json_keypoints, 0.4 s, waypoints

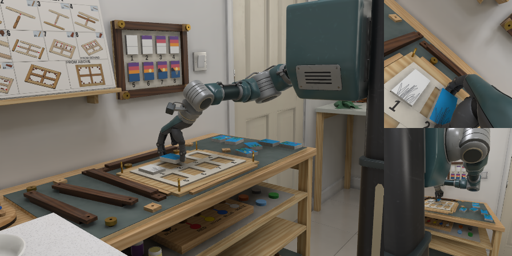R 492 146 55, 0 0 -100, 100 5 0, 66, tips 15 6 125, 24 87 125, 7 87 126, -10 42 56, -22 42 51. Base. Camera -322 891 357, 68 -70 -19, -72 -69 -4
{"arm": {"points": [492.3, 146.0, 175.3, 449.4, 143.5, 55.3, 534.8, 148.0, 55.2], "thumb": [15.3, 6.3, 124.6], "index": [23.9, 86.7, 125.4], "middle": [6.5, 86.9, 125.6], "ring": [-10.0, 42.1, 56.3], "little": [-21.8, 41.5, 51.5]}, "base": [0.0, 0.0, 0.000]}

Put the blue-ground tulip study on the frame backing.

{"arm": {"points": [497.2, 159.4, 167.5, 468.8, 159.0, 47.4, 526.5, 159.2, 47.6], "thumb": [15.8, 18.7, 124.4], "index": [23.2, 81.1, 125.4], "middle": [6.4, 81.3, 124.7], "ring": [-9.5, 40.8, 57.5], "little": [-21.3, 41.1, 51.8]}, "base": [-0.6, 0.9, 0.000]}
